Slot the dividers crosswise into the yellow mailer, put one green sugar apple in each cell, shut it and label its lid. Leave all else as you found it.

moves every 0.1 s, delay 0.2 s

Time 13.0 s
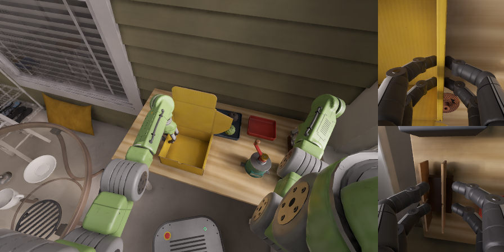C555 R639677348516599495406517529032t518476646i518524646m482524646r482476646e581611291 L477684360500600500405500531004t518509646i518489646m482489646r482510646e462611285

L468499509
L465499510
L464499510
L464499510
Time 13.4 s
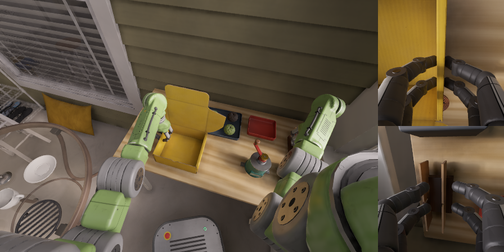C555 R639677348516599495406517529032t518476646i518524646m482524646r482476646e581611291 L467684364500600500405500531004t518509646i518489646m482489646r482510646e457610288

L465499510
L465499510
R499499499 L465499510
L464499510
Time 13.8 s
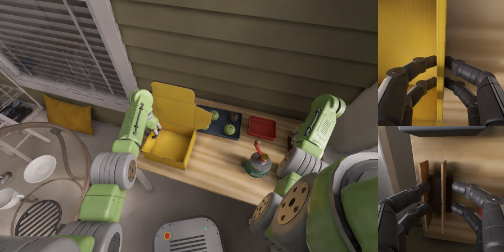C555 R640677348516599495406517529032t518476646i518524646m482524646r482476646e581611291 L451684369500600500405500531004t518509646i518489646m482489646r482510646e452609292

L465499510
L471499508
L480499505t500492497i500512495m500512495r500489496
L489499502t500497499i500504499m500504499r500496499
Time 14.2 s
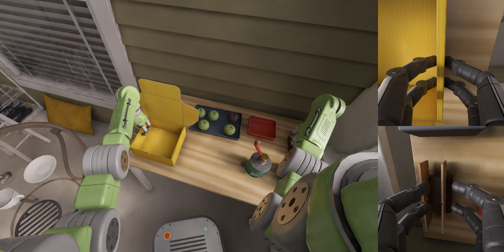C555 R640677348516599495406517529032t518476646i518524646m482524646r482476646e581611291 L439684373500600500405500531004t518509646i518489646m482489646r482510646e446607298

Lt500501500i500499500m500499500r500501500
Li500499500m500499500
Lt500502499i500499499m500499499r500502499
Lt500502500i500498500m500498500r500502500
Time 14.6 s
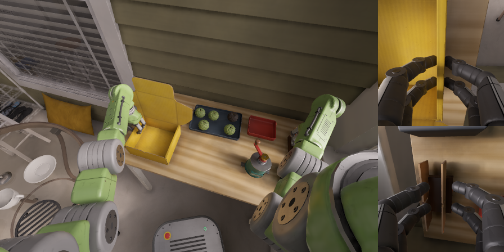C555 R640677348516599495406517529032t518476646i518524646m482524646r482476646e581611291 L435684374500600500405500531008t518511646i518487647m482488647r482512646e445607299

Lt500506500i500494500m500494500r500506500
Lt500507500i500493500m500493500r500507500
Li500495500m500495500r500506500
Lt500503500
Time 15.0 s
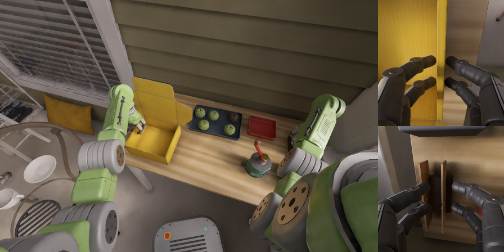C555 R640677348516599495406517529032t518476646i518524646m482524646r482476646e581611291 L435684374500600500405500531018t518517646i518482646m482483646r482517646e445607299

L499496499
L499482499
L499467498e500492498
L500458498e500492498
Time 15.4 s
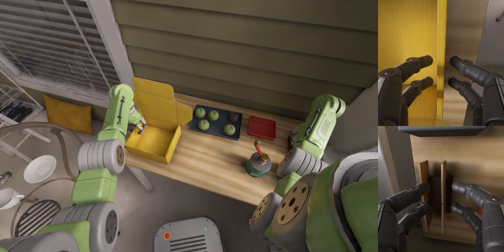C555 R640677348516599495406517529032t518476646i518524646m482524646r482476646e581611291 L435682374500600500405500531023t518520646i518480646m482480646r482520646e445606298

L500459498e500491500
L500473499
hold
L499500499
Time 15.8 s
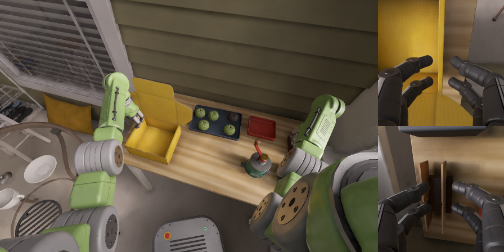C555 R640677348516599495406517529032t518476646i518524646m482524646r482476646e581612291 L435667374500600501405499531023t518520646i518480646m482480646r482520646e445603297

hold
R499500498t500502500i500498500m500498500r500502500 L499499498500499499500
R499510493t500504500i500495500m500495500r500505500 L499497496498494495500
R499521489500501500500t500504500 L500496493497489491500e491494504
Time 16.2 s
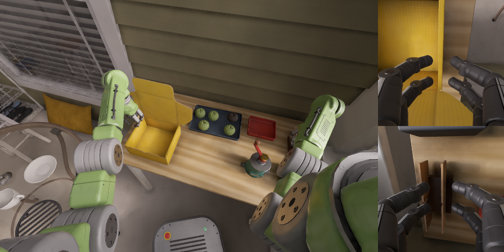C555 R640677348516599495406517529031t518477646i518524646m482524646r482476646e581612291 L435667374500600500405500530023t518520646i518480646m482480646r482520646e445603297

R498525490t500504500i500495500m500495500r500505500e499507497 L499495492496486488500e489497504
R498522494t500502500i500498500m500498500r500502500e499509498 L500495492496485488500e488496502
R499518498t500503499i500495498m500495498r500505498e499509500 L499494493496485488500
R499516498t500501500i500498500m500498500r500502500e500506501 L499495492496485488500e488499500
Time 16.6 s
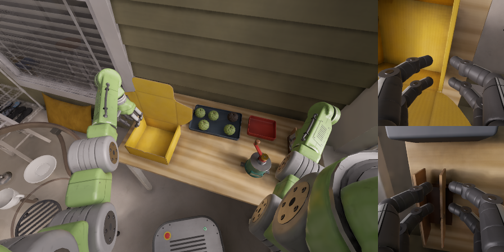C555 R639686345516599495406516529020t518482646i518518646m482518646r482482646e580615289 L436665372515599496402515513023t518520646i518480646m482480646r482520646e441601298

R500509499t500504501i500496501m500496501r500504501e501499501 L499494492496485488500e488503499
Rt500503501 L500495491496485488500e489505498
Rt500505500i500496500m500496500r500504500 L500495491496485487500e489500497
Rt500506500i500494500m500494500r500506500e498504499 L499496491496485487500e489502495
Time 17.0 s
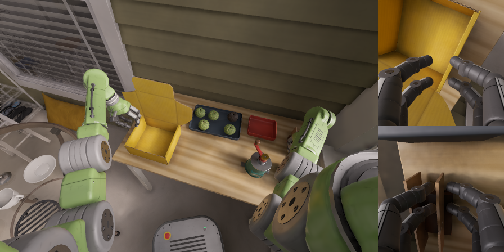C555 R639690345516599495406517529013t518485647i518515647m482515647r482485647e581615289 L436663369532595496405531490024t518520646i518480646m482480646r482520646e437601297

Rt500505500 L499495491496485488500e490504495
Rt500505500i500495500m500495500r500505500 L500496491495485488500e491504494
Rt500505500i500494500m500494500r500506500e499502500 L500495492495486488500e491502495
Rt500503499i500496498m500496498r500504498 L500495492494486487500e491503495
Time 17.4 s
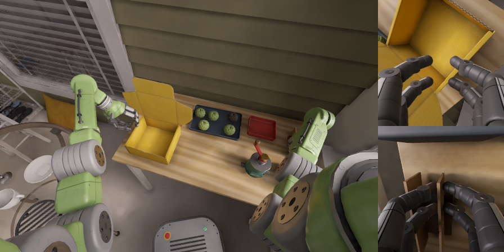C555 R639691345516599495406517529002t518491647i518510647m482509647r482491647e581616290 L437662366548588499417545468024t518520646i518480646m482480646r482520646e433603294

Rt500506497i500489495m500490495r500510495 L500496491494486487500e491504494
R499499499t500510494i500484491m500484491r500515491 L500496491493487487500e492503494
Rt500511494i500483492m500483492r500516492 L500496491492488487500e492503495
R500498499i500484492m500484492 L500495491492488487500e492505496
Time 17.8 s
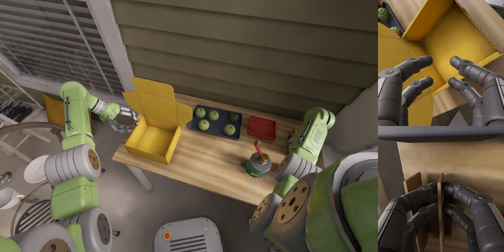C555 R639691345516599495406517529000t518493647i518508647m482508646r482493646e581617289 L438660363563578503434555449024t518520646i518480646m482480646r482520646e430604291

R501493499502500505500r500515493 L501495491491488487500e493505496
R501487499504500510500 L501495491490489487500e493505497
R502482498504500511500 L501496491489490487500e492505499
R501480498503500510500 L500496491489491487500e492505499
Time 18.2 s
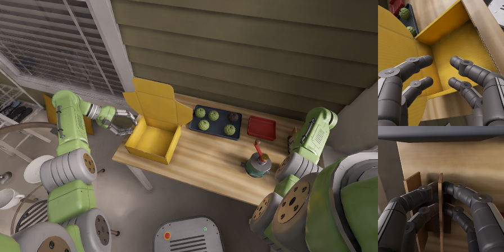C555 R640689345509600497405510530000t518493646i518508646m482508646r482493646e583615290 L438658360575566505454557432024t518520646i518480646m482480646r482520646e427606289

R500477499 L500496492489491487500e492506499
R497473499501499503500e502494501 L500496492489492487500e493505499
R484468498500492501500 L500496492488493486500e493503501
R470463497500485500500 L501495492488493486500
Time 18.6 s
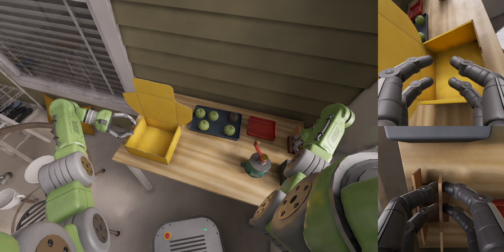C555 R639680345500600500404500529000t518493646i518508646m482508646r482493646e585611289 L439656357585552506474552419024t518520646i518480646m482480646r482520646e424609288

R460462497500481500500 L500495491488493486500e494506500
R458465497499480500500 L500496491487494486500e495510498
R458468498499480500500e487496496 L501496491487494486500e495510498
R458471500499480501500 L501496492487494486500e496507497
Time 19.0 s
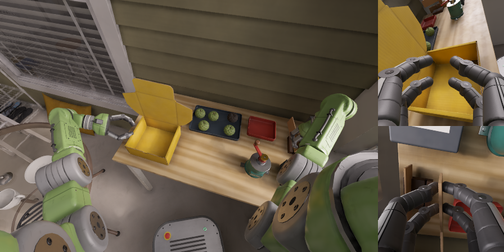C555 R626666344501600501400501506000t518493646i518508646m482508646r482493646e576609285 L440654354593535507491540409024t518520646i518480646m482480646r482520646e422612287

R457476501500480501500e489498496 L502497491487494486500e497507495
R456479502500480501500e482503494 L502496492488494487500e498507494
R455482502500480501500e483504495 L502496491488494487500e500508493
R454485503500480501500e484503496 L501496491488494486500e501509491
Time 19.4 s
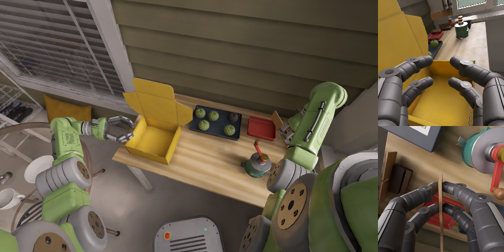C555 R608655345501600501402501478000t518493646i518508646m482508646r482493646e568609281 L440652351598519510506522403024t518520646i518480646m482480646r482520646e421614285

R453488504499480501500e484502497 L502496491487494486500e502509490
R451491504499480501500e484503498 L502496492488494487500e503510490
R449492505500480501500e485502497 L501497495493496492500e502506493
R448494504500480501500e485501497 Le501502498
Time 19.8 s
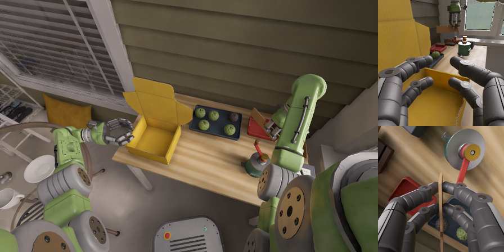C555 R590649347500600500412500452000t518493646i518508646m482508646r482493646e561610279 L441650349599503517517503401024t518520646i518480646m482480646r482520646e422618281

R447495503500480500500 L500498499500500499500
R446496503500480500500
R445498503499481501500
R444498503499481501500
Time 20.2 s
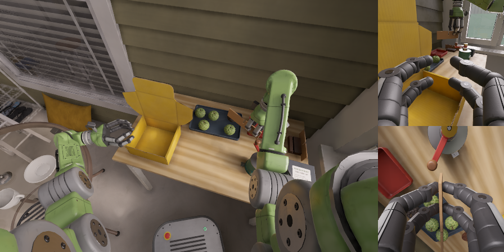C555 R568647349501600501429501429000t518493646i518508646m482508646r482493646e555610277 L441649348598500518518500402024t518520646i518480646m482480646r482520646e422618280

R444499502500481501500
R444499502500481501500
R444500502500481501500
R444500503500481501500
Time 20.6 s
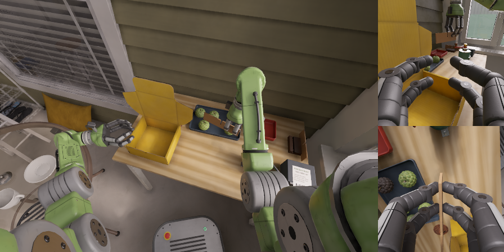C555 R545647350501600500451500413000t518493646i518508646m482508646r482493646e549609278 L441649348598500518518500402024t518520646i518480646m482480646r482520646e422618280

R444500503500481501500 L501500499
R444499503500481501500
R445499503500481501500
R445499504500481501500
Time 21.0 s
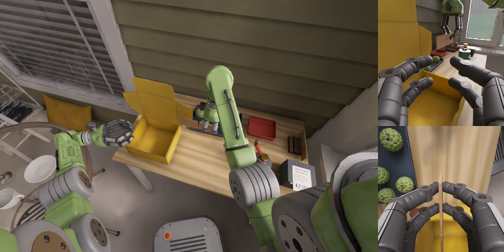C555 R522647352501600500476500403000t518493646i518508646m482508646r482493646e542609282 L441650348598500518518500402024t518520646i518480646m482480646r482520646e422618280

R445498505501481501500
R445497505501482501500e475489517 Le499501501
R445496506500482502500
R450495507500483502500
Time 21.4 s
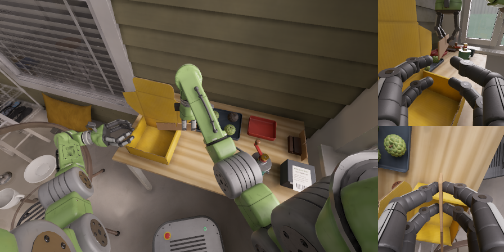C555 R499647354501600500503500400000t518493646i518508646m482508646r482493646e533606289 L441650348598500518518500402024t518520646i518480646m482480646r482520646e422619280

R468496504501489501500
hold
R501499500
hold
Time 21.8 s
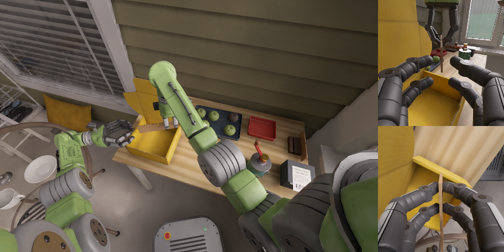C555 R485646356501600500519500402000t518493646i518508646m482508646r482493646e526604293 L441650348598499518518500402024t518520646i518480646m482480646r482520646e423619280

hold
hold
hold
R502500499 L501499499
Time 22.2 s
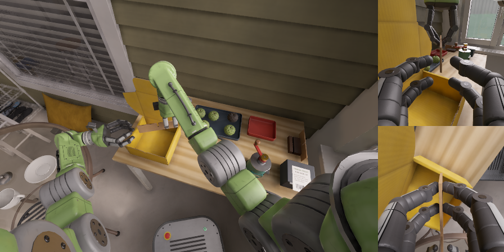C555 R484646356500600500519500402000t518493646i518508646m482508646r482493646e525604294 L441650348598500518518500402024t518520646i518480646m482480646r482520646e422619280

R503500499
hold
hold
L502499499
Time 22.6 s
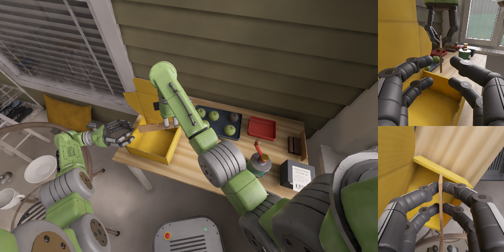C555 R485646356500600500519500402000t518493646i518508646m482508646r482493646e526604294 L441650348598500518518500402024t518520646i518480646m482480646r482520646e423619280

hold
L505499500i500502500m500502500r500499500
L513498501t500496499i500507498m500507498r500493498
L519498502t500499500i500501500m500501500r500499500
L521498502t500495499i500506498m500506498r500494498
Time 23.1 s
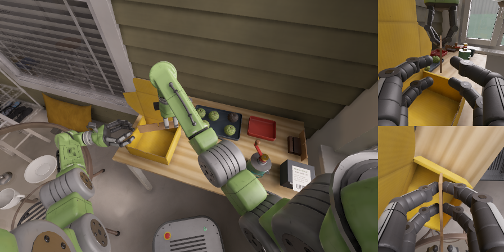C555 R485646356500600500519500402000t518493646i518508646m482508646r482493646e526604294 L443650348598500518518500402022t518520646i518481646m482481646r482519646e424620279

L521498502t500500501i500498501m500498501r500502501
L521499503t500499500i500503500m500503500r500498500
L516498502t500502501i500497502m500497502r500503502
L508499501i500497501m500497501r500502501
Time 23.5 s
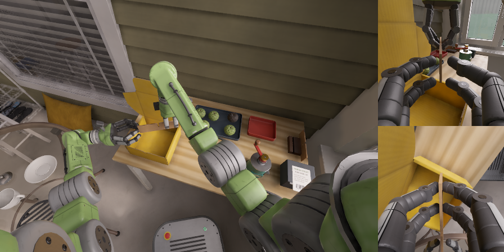C555 R485646356500600500519500402000t518493646i518508646m482508646r482493646e525604294 L452650350598500518518500402016t518517646i518484646m482485646r482516646e429622277

Ri500484492r500514494 L503499499
hold
Lt500495500i500506500m500505500r500495500
Li500506500r500495500
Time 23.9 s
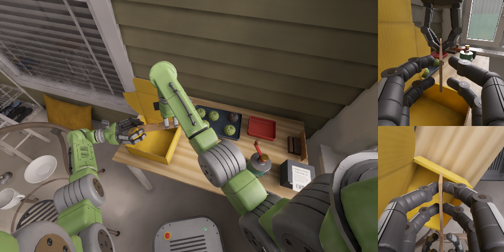C555 R485646356500600500519500402000t518493646i518508646m482507646r482493646e525604294 L454649350598500518518500402020t518518647i518482647m482482647r482518646e430623277

Lt500495500i500506500m500506500r500495500
Lt500495500i500506500m500506500r500495500
Lt500495500i500506500m500506500r500495500
Lt500495500i500506500m500506500r500495500
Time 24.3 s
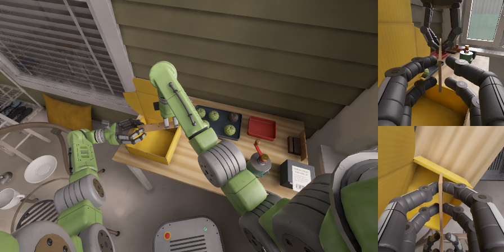C555 R485646356500600500519500402000t518493646i518508646m482507646r482493646e525604294 L454649350598500518518500402008t518512647i518488647m482488647r482513647e430623277

Lt500495500i500502500m500506500r500495500
L501499499t500498499i500505498m500504498r500497499
Lt500494496i500512494m500510494r500490495
Lt500490495i500518491m500516492r500484492
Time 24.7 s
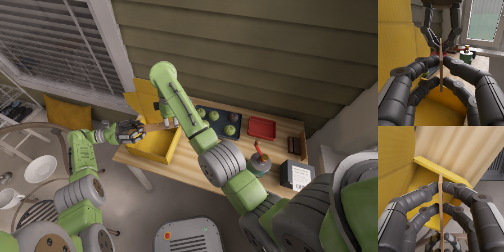C555 R485646356500600500519500402000t518493646i518508646m482508646r482493646e525604294 L453649350598500518518500402001t518508647i518491648m482492648r482509647e430623277

Rt500505497i500492496m500492496r500507497 Lt500489495i500518491m500517492r500483492
Rt501500500i500499500m500499500r500501500 Lt500489495m500516492r500484492
Rt500499500i500501500m500501500r500499500
Rt500499500i500501500m500501500r500498500
Rt500498500i500502500m500502500r500498500
Rt500498500i500502500m500502500r500497500
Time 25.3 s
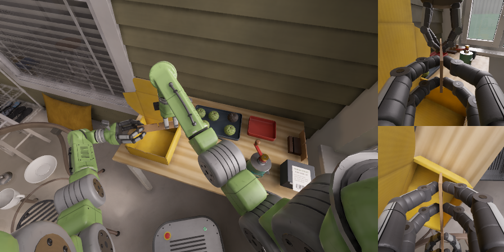C555 R485646356500600500519500402003t519491646i518510647m482510647r482491647e525604294 L454649350598500518518500402000t518507646i518493647m482493646r482508646e430623277

Rt500494500i500506500m500506500r500494500
hold
hold
hold
R501491499
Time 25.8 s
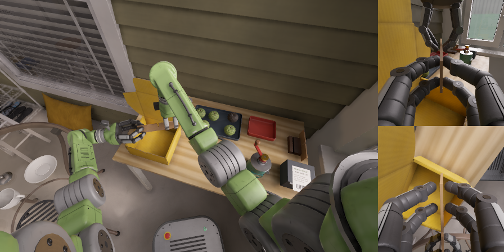C555 R485646356500600500519500402014t519485646i518515647m482515647r482485647e525604294 L453649350598500518518500402000t518507646i518493647m482493646r482508646e430623277

R501476499
R512468502500504500500t500495500i500505500m500505500r500495500 L501498499504500500500
R532473508500512500500 L501496499512500502500
R548480512499518500500 L501494499518500503500
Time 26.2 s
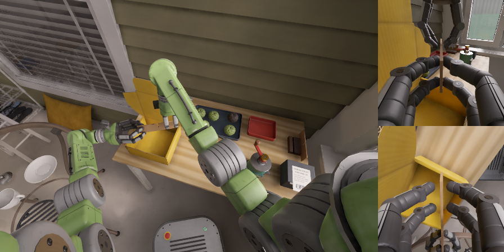C555 R485640356500600500518500402016t519484646i518516647m482516647r482484647e526599294 L453649350598500518518500402000t518507646i518493647m482493646r482508646e430623277

R554482513500520500500r500498500 L502494499520500504500
R553482513500520500500 L502494499520500504500
R552483514500520500500 L502494499519500504500
R550483514500520500500e518489508 L501494499519500504500
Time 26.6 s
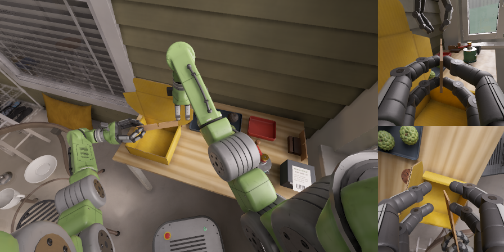C555 R506631362500600500490500400025t519479646i518520647m482521647r482479647e534593294 L453647350598499518518528406000t518507646i518493647m482493646r482508646e430624276

R549484514500520500500e517491509 L500494499520500504500
R549485514500520500500e517491511 L500494499520500504500
R548486514499520500500e517490512 L501494499520500503500
R547487514499520500500e517490513 L502494499519500503500
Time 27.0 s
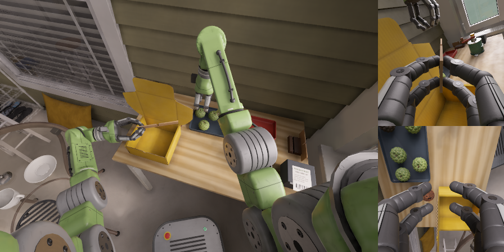C555 R526624368499600500462500407025t519479646i518521647m482521647r482479647e542588297 L453645350598500518515554417000t518507646i518493647m482493646r482508646e431625275

R546488514500520501500e518490514 L501494499519500504500
R547490513500519501500e519490512 L500494499520500504500
R548493510500519501500e519492510 L500494498520500504500
R549498506500520500500e520498508 L501494499519500504500e500500500
